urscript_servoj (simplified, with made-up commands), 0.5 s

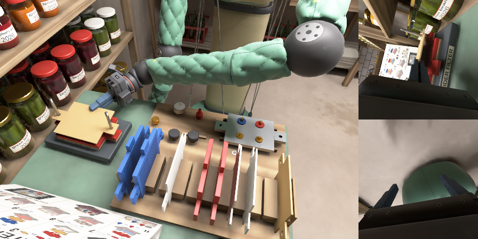R joints 24 -4 126 29 106 48 7, 267 -297 198, -36 34 -87, -87 -46 18, 110. L joints 70 5 -115 95 -23 -73 -154, 731 -283 920, 90 -40 -14, -16 -1 -99, 3. Torso joints 814. Base. Camera 1115 158 1441, -62 -25 -74, -37 93 -1
right: servoj([0.4114, -0.0778, 2.1959, 0.5142, 1.8432, 0.8316, 0.1290])
right: rq_move(0)
left: servoj([1.2206, 0.0860, -2.0031, 1.6525, -0.3942, -1.2824, -2.6871])
left: rq_move(249)
set_torso([0.814])
set_base([0.000, 0.000, 0.0000])

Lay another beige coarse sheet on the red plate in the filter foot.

left: servoj([1.2154, 0.0901, -2.0051, 1.6641, -0.3866, -1.2882, -2.6913])
left: rq_move(214)
